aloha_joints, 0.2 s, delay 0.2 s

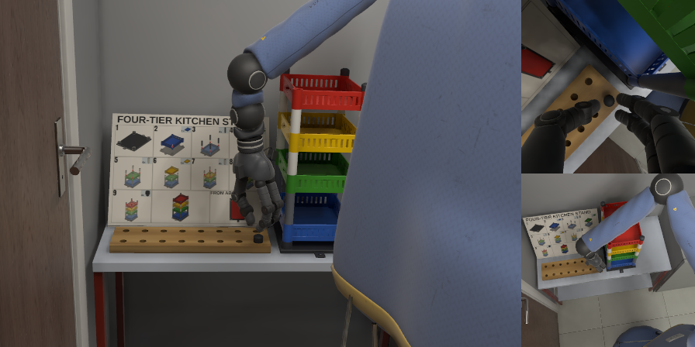R joints 109 8 -130 104 -58 12 -15, 692 -5 77, -3 -13 -99, -96 -28 7, 24, tips 0 -24 177, 15 23 178, -15 23 178. Torso joints 647. Camera -477 667 641, 82 -47 -31, -48 -87 5
[1.904, 0.146, -2.260, 1.815, -1.018, 0.208, -0.269, 0.16, 0.000, -0.024, 0.177, 0.015, 0.023, 0.178, -0.015, 0.023, 0.178, 0.647]

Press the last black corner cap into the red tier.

[1.885, 0.153, -2.245, 1.811, -1.036, 0.188, -0.273, 0.16, 0.000, -0.024, 0.177, 0.015, 0.023, 0.178, -0.015, 0.023, 0.178, 0.647]
